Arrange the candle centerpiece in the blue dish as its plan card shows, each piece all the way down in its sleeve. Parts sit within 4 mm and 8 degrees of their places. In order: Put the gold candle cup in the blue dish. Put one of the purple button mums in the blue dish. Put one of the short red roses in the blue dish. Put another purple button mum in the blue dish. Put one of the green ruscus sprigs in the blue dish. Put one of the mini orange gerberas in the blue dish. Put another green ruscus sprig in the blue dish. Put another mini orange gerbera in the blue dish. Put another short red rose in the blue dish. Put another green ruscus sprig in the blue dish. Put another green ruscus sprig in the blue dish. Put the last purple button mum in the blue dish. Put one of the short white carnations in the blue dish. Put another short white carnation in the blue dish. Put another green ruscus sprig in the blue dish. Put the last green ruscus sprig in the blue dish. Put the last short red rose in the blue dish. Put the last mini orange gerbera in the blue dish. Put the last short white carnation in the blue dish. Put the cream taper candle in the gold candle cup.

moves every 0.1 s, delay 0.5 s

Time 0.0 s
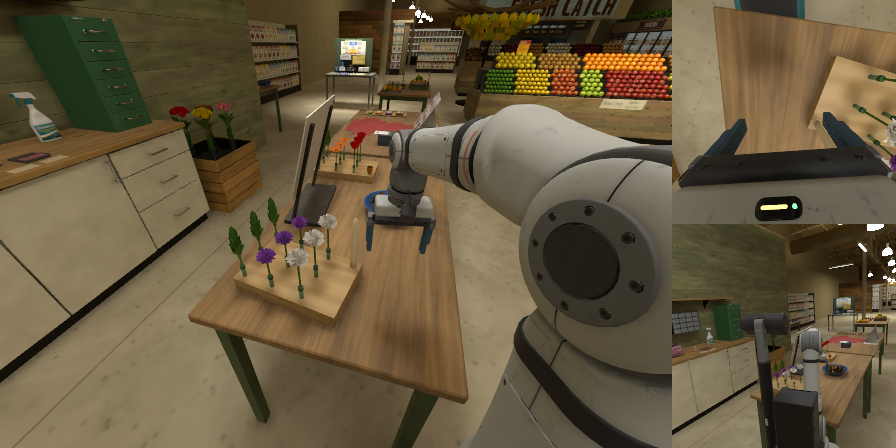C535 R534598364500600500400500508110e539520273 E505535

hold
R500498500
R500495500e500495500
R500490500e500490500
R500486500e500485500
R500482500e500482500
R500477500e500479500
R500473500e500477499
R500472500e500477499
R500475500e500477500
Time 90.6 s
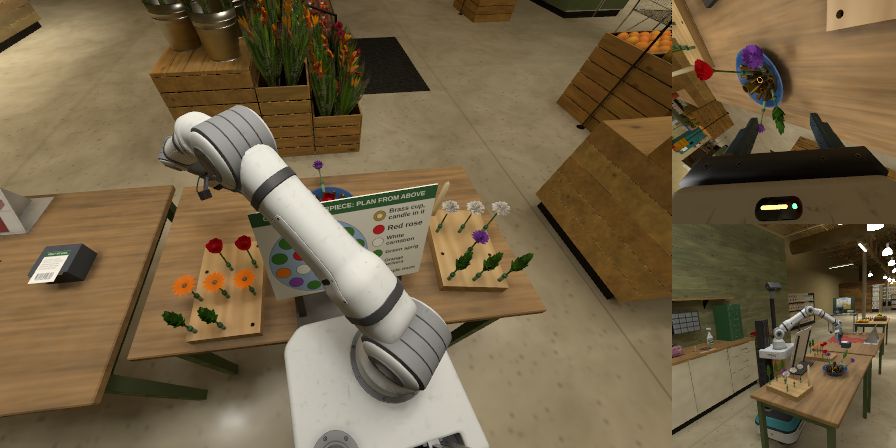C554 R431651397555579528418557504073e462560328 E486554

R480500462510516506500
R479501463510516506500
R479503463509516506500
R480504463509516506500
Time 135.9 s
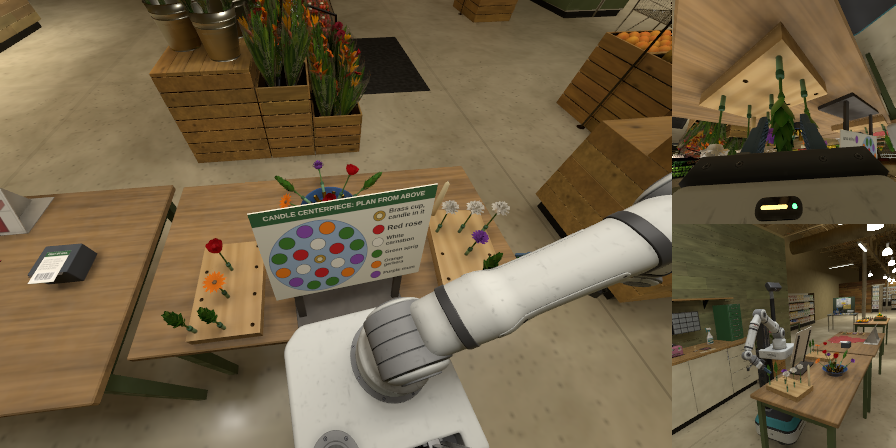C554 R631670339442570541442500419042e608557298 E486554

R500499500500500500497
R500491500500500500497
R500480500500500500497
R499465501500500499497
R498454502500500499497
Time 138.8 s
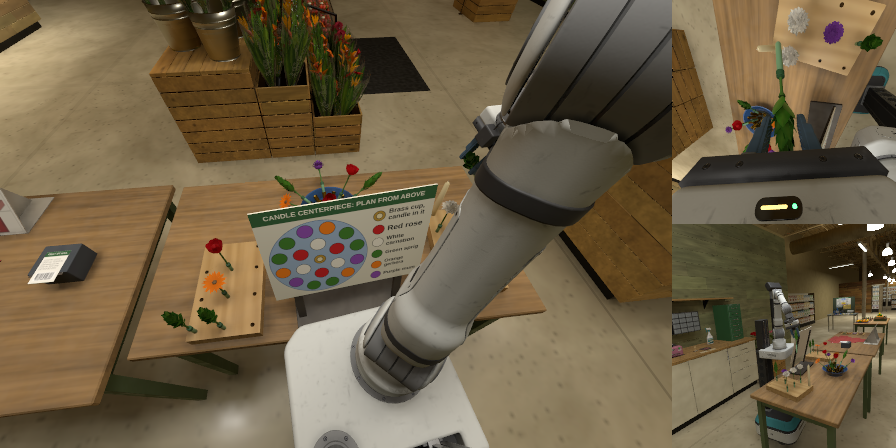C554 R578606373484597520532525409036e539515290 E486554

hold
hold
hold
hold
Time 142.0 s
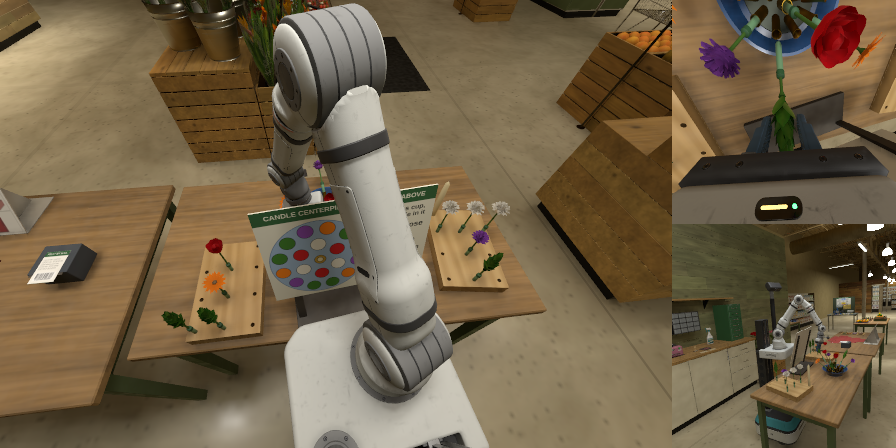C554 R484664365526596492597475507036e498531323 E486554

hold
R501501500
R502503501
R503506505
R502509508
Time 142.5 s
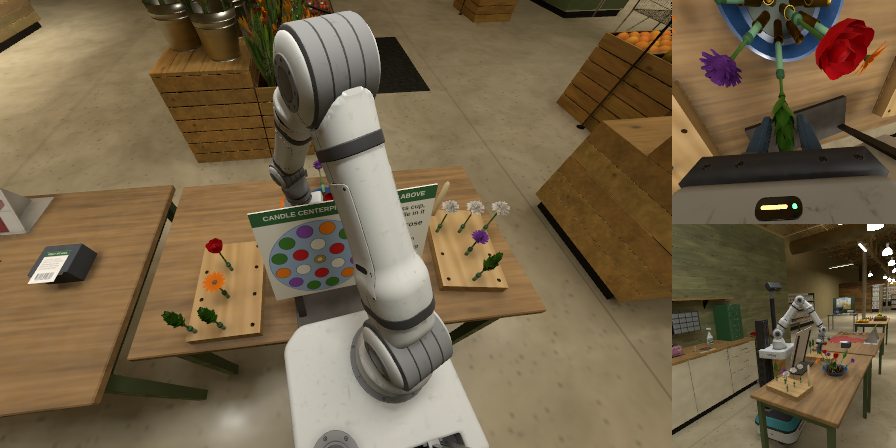C554 R484666367525596492597475507036e497533326 E486554

R503513512
R503516514
R503515514
R502511510
R501505505
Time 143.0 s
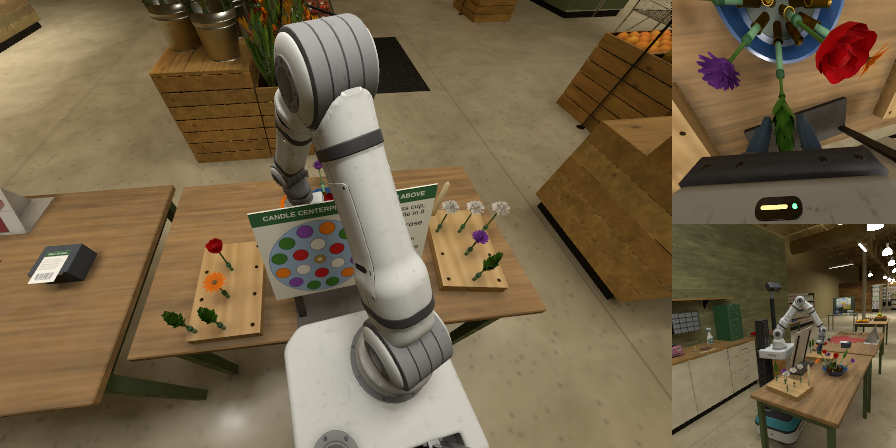C554 R485667367525596492597476507036e496534327 E486554

hold
hold
R500501501500500500513
hold
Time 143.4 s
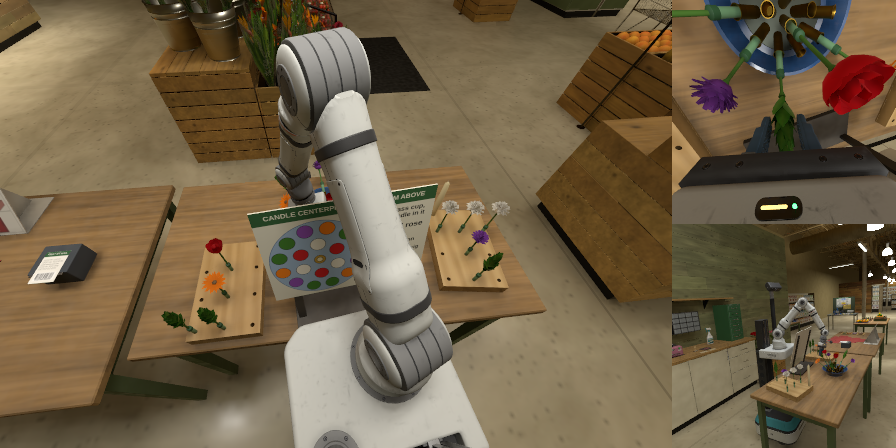C554 R486673372525596492597475507036e495538333 E486554

hold
hold
R500498499
R498491500
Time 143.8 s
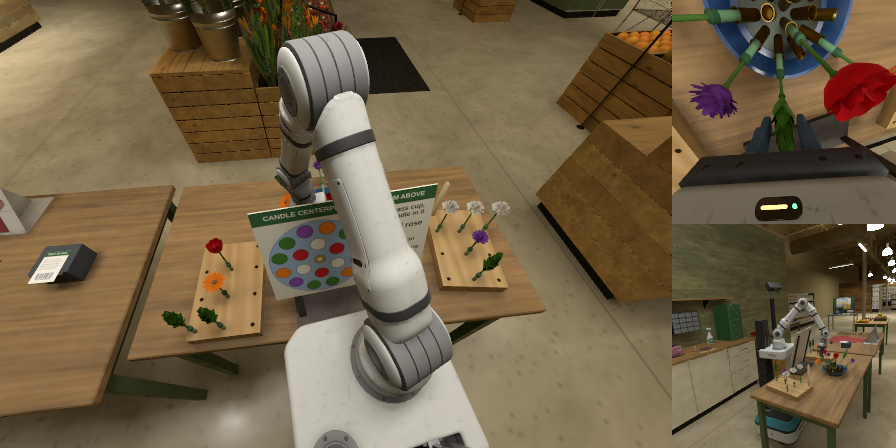C554 R486674374525596492597476507036e495539334 E486554

R496481501
R492470502
R489464501500500500504
R481469493498500500500
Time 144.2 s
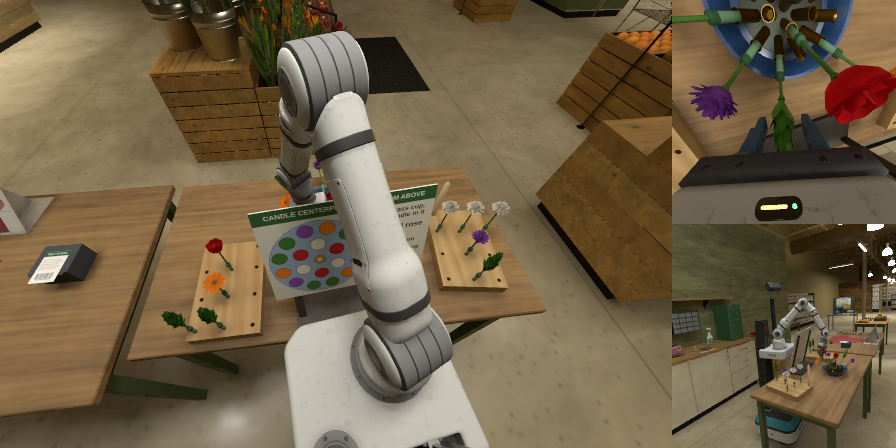C554 R486674374525596492597476507049e495540334 E486554

R474478482496500500500
R466487470491500501500
R460491462487500502500
R457494458484500502500
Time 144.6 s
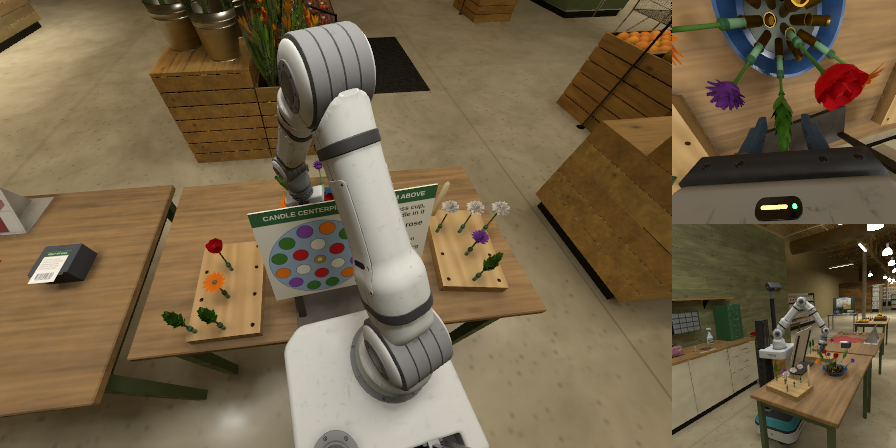C554 R484668374525596492597476507049e496536331 E486554

R456496457483500502500
R456499457482500502500
R457502457483501503500
R460507459485501503500
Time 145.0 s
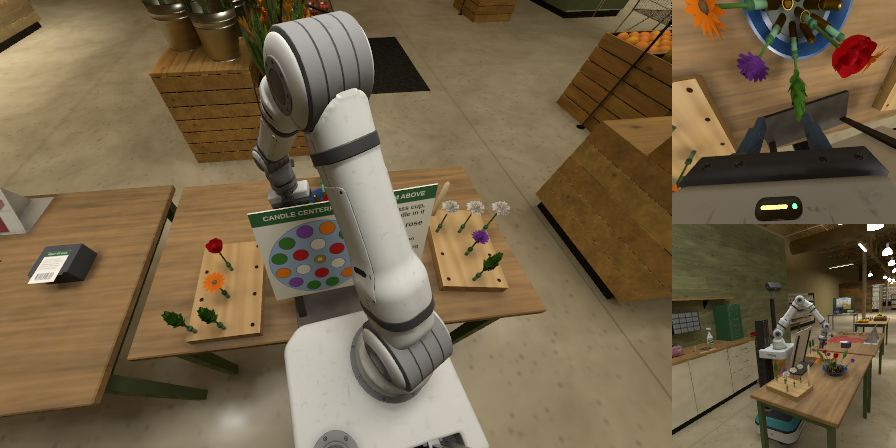C554 R473658366524596484597477509053e495532324 E486554

R464509462489501502500
R473509470493500501500
R481508480
R490505490
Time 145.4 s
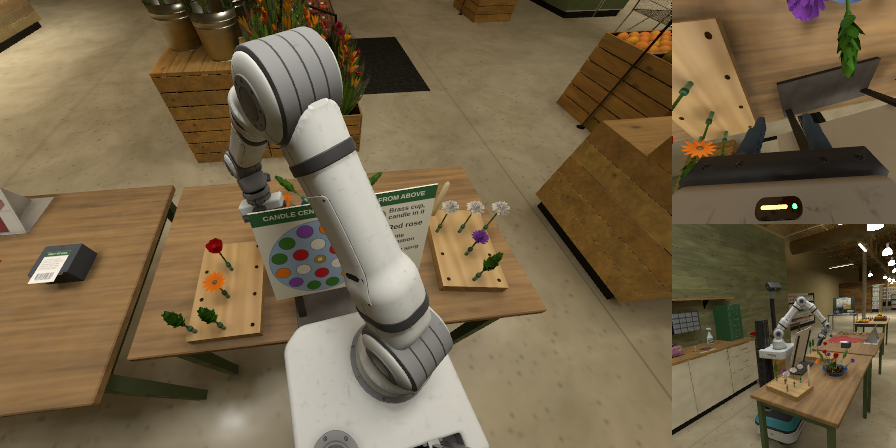C554 R455656349522590463597482514053e486535322 E486554

R496503495
R499501498
hold
hold
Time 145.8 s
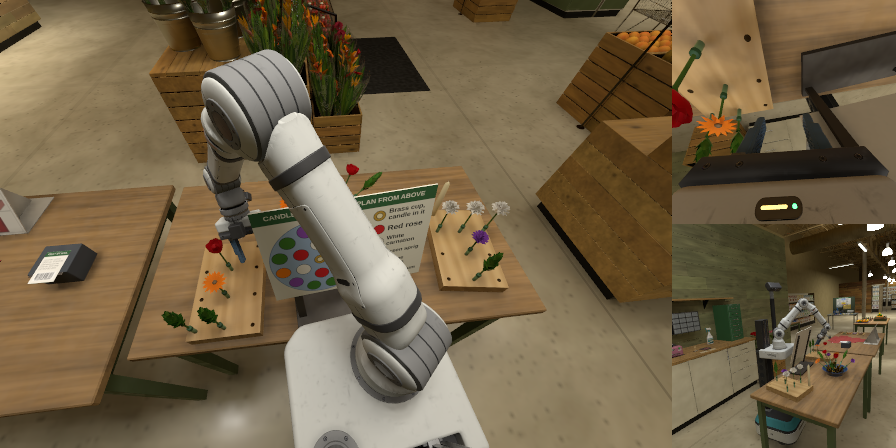C554 R442659336520585452598485515053e477540321 E486554

B501500500
B507500500
B517500500
B526500500
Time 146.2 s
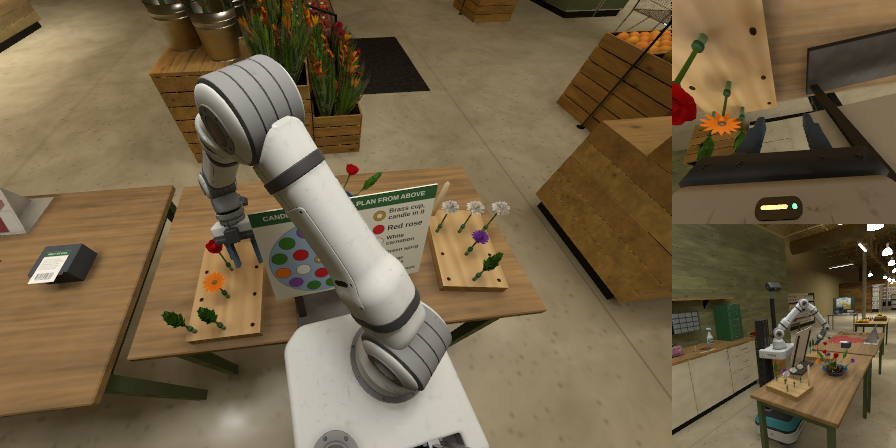C554 R440660334520585451598486515053e475541321 E486554

B528500500
B523500500
B513500500
hold
hold
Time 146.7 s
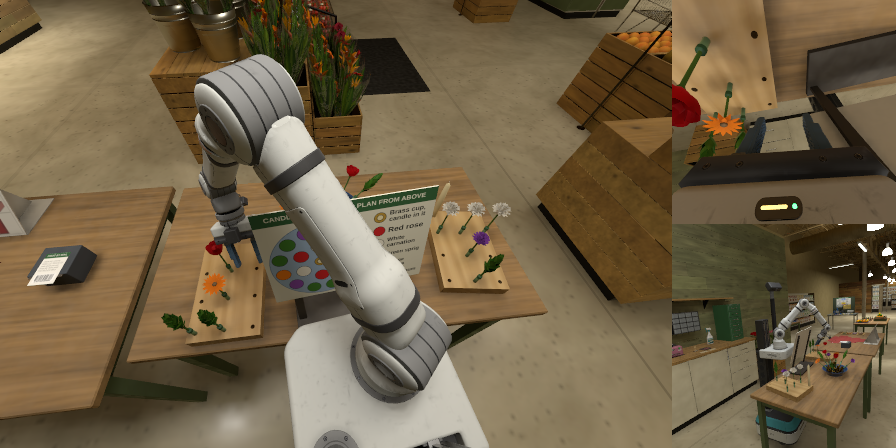C553 R440660334520585452598486515053e475541321 E486554

hold
hold
hold
hold
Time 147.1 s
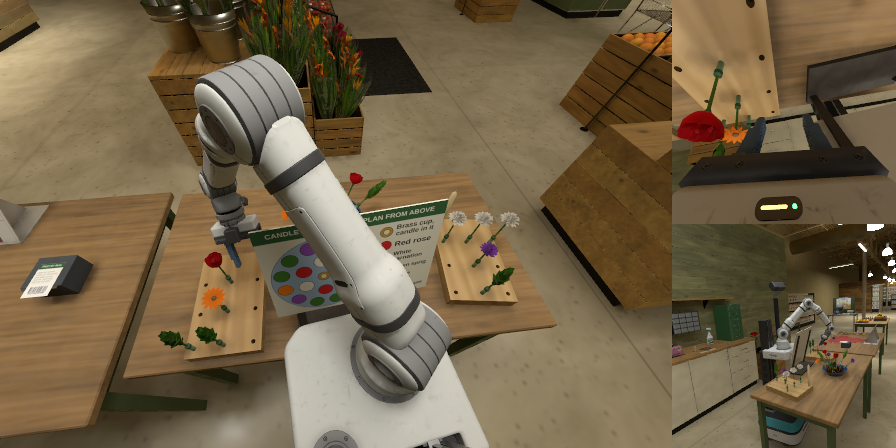C554 R440661333520585451598486515053e475541320 E486554

R494498494
R487496487498500500500
R476493477495500501500
R469493471491500501500
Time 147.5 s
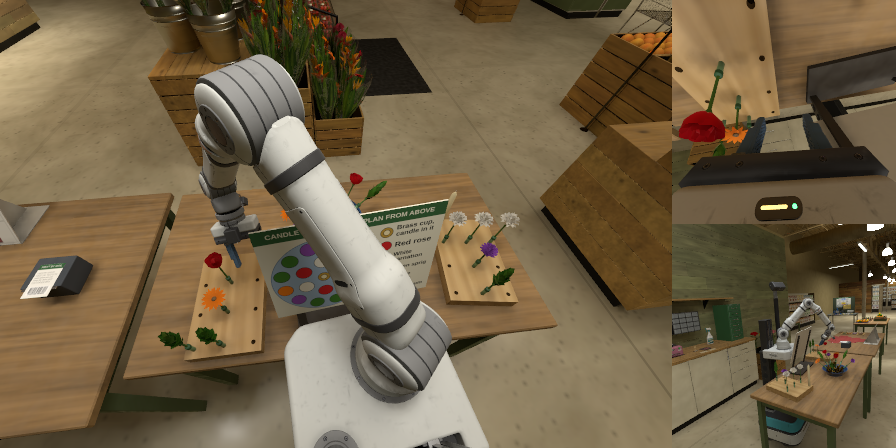C554 R440661334520585451598486515053e475541320 E486554

R463493466488501502500
R460495463485501502500
R458497462484501503500
R457499462483501503500
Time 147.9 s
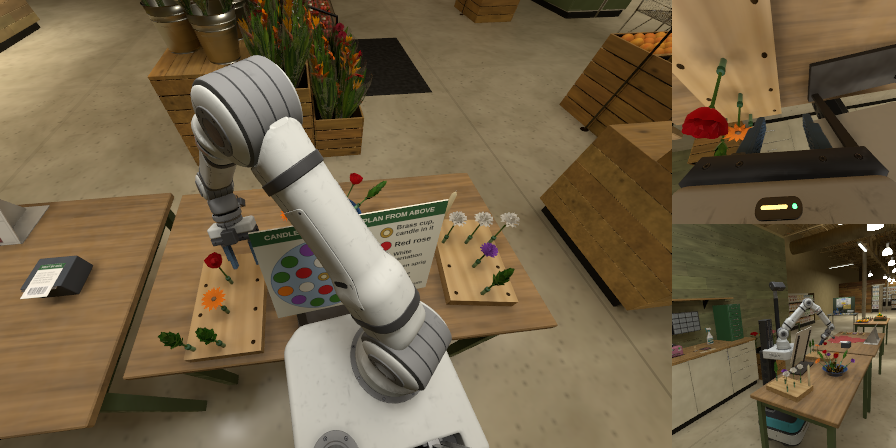C554 R438660331520585451598486515053e474541319 E486554

R457501463483501503500
R458503463484501503500
R463506466489501503500
R470509469493501502500
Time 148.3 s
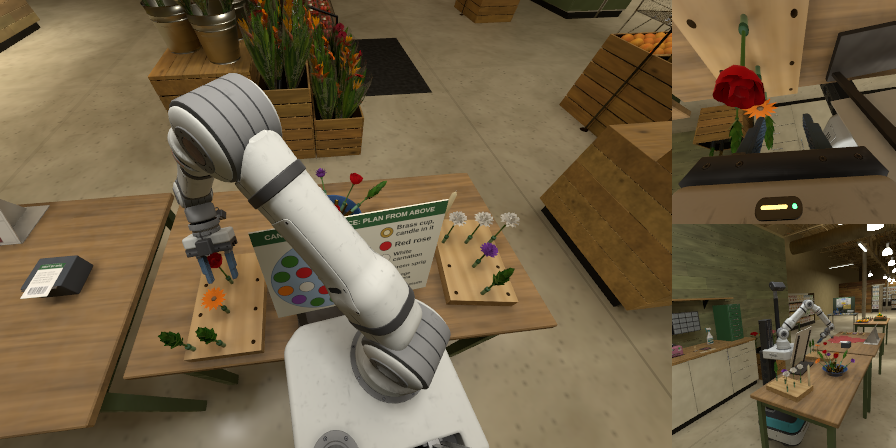C554 R424657319518577439598490516053e467546317 E486554

R482509476
R493509484
R499506492
R501503496
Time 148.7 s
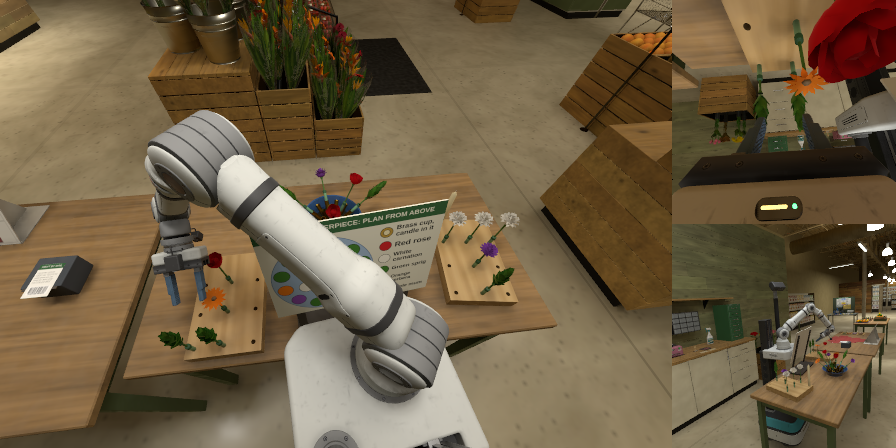C554 R407658304515562423598497517053e456556315 E486554

hold
hold
hold
hold
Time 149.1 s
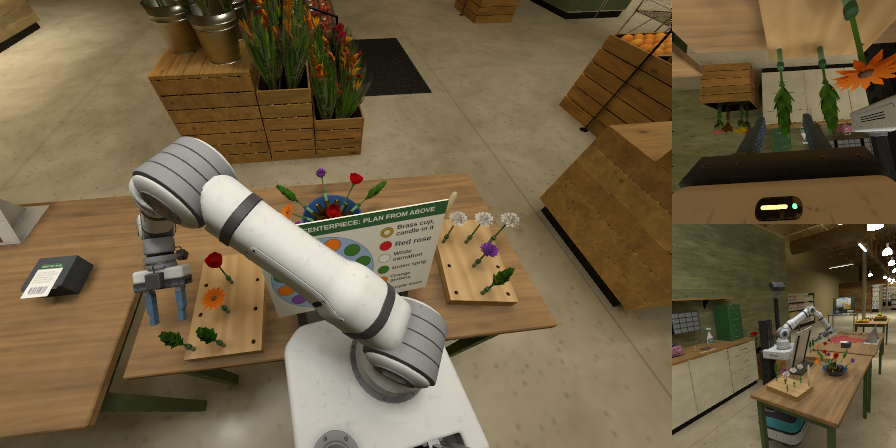C554 R399661294514557419599500517053e450562312 E486554

R501505494
R502510488500500500497
R504515481
R504515479
R504513482500500500497
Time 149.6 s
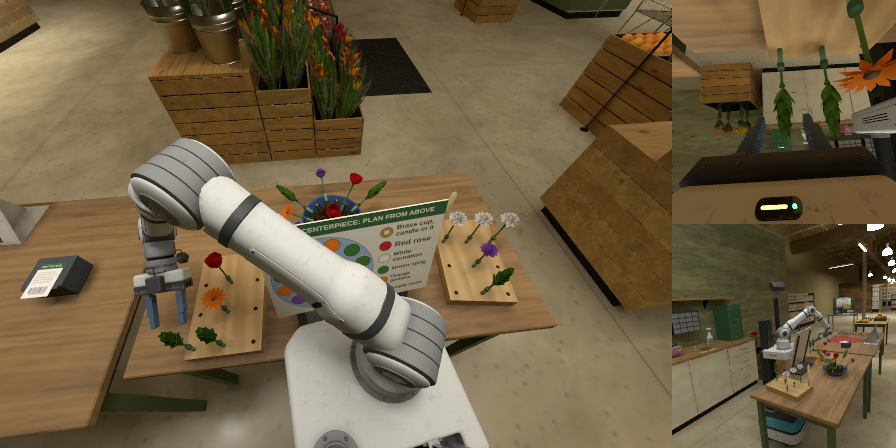C554 R399662293513557419599500516053e450562311 E486554

R502509488500500500497
R501505494500500500497
R500502498500500500497
R500500499500500500497
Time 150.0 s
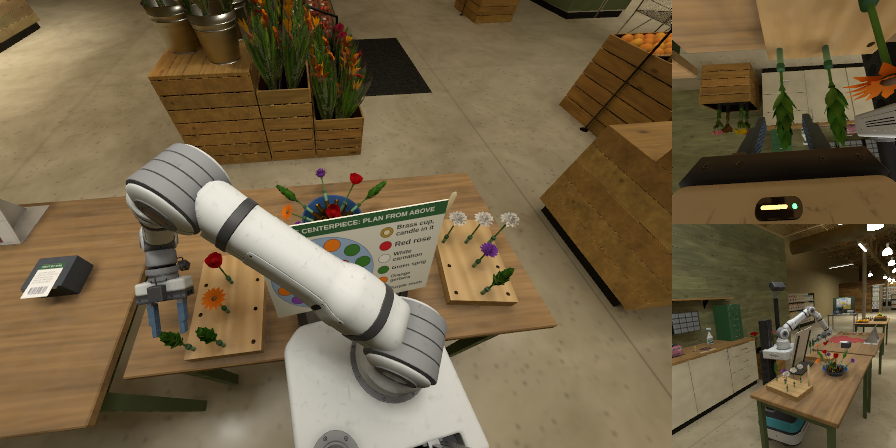C554 R400665289513557419599500516051e449563310 E486554

R500499500500500500497
R500499500500500500497
R500500500500500500497
R500499500500500500497
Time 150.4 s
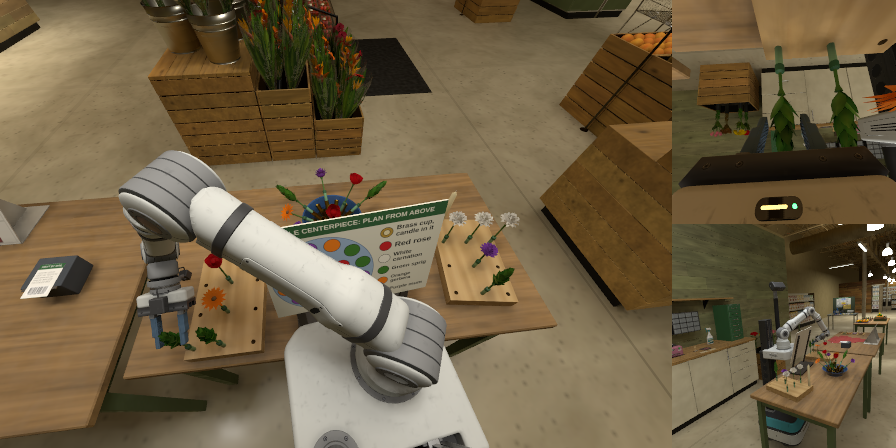C554 R401669283514557419599500517044e447564308 E486554

R500490500
R500479500500500500497
R501464500500501500497
R500453501501502498497
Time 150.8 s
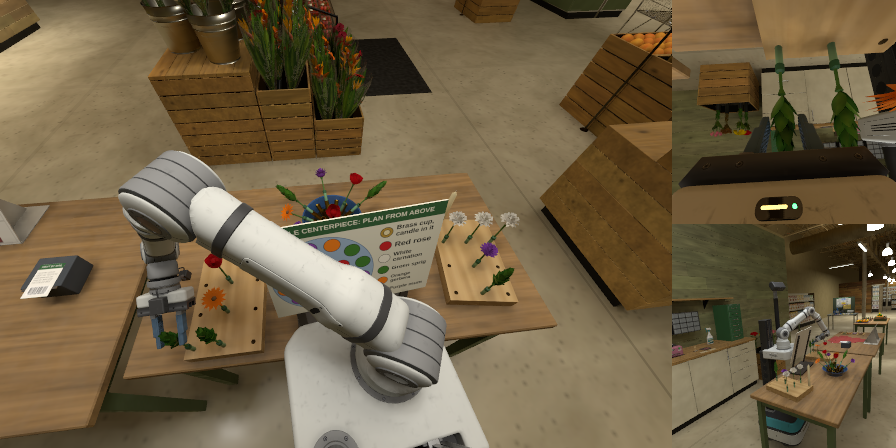C554 R401669283514557419599500517039e447564308 E486554

R499447504502505494497
R498448507503508489497
R497456510503512486497
R497465512504513485497
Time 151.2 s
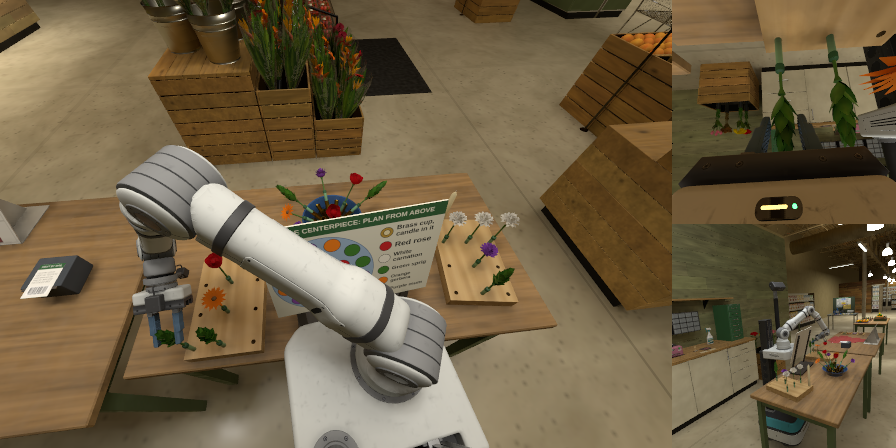C554 R401664283513557419599500516037e448561307 E486554

R498473513504514484497
R498478514504514484500
R498482515504514485497
R499484515504514485500
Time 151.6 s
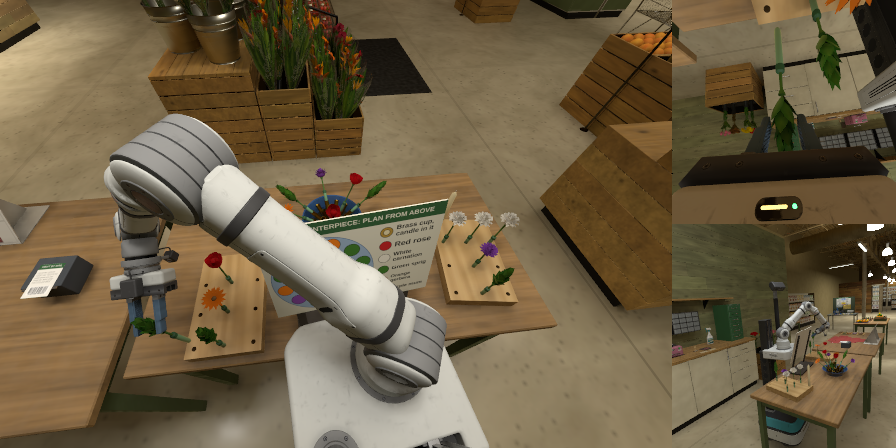C554 R400644285512559420599490508037e456549304 E486554

R500487515504514485500
R501489515503514485500
R501491515503514485500
R502492515503514485500
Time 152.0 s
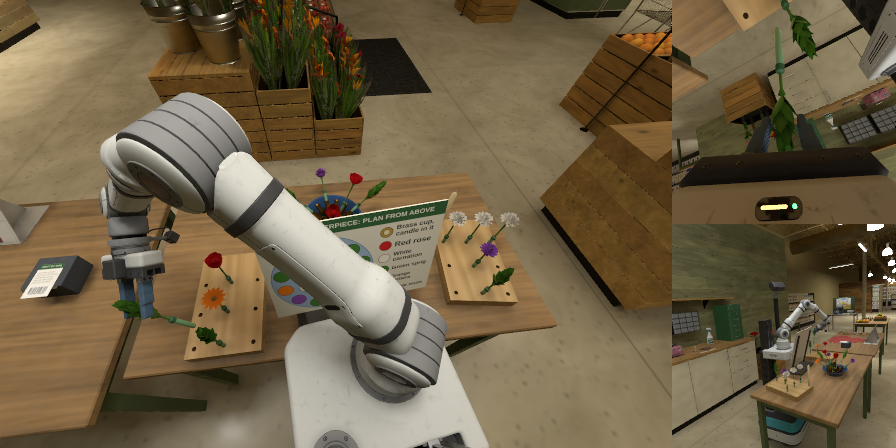C554 R399633291510561421594469487037e462544304 E486554

R504494515503515485500
R505495515503515485500
R505497514503515485500
R505497514503515485500
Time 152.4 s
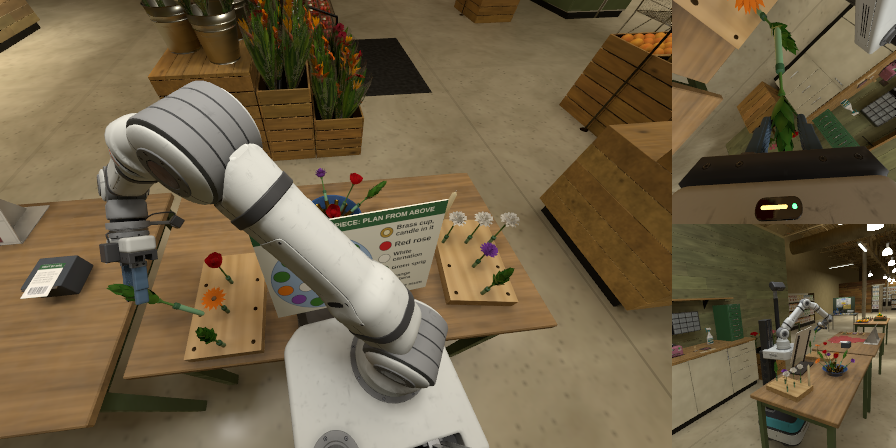C554 R399628297507563423581451468037e465542306 E486554

R507498514503515486500
R508498514503515486500
R509499513503515486500
R509500513503516486500
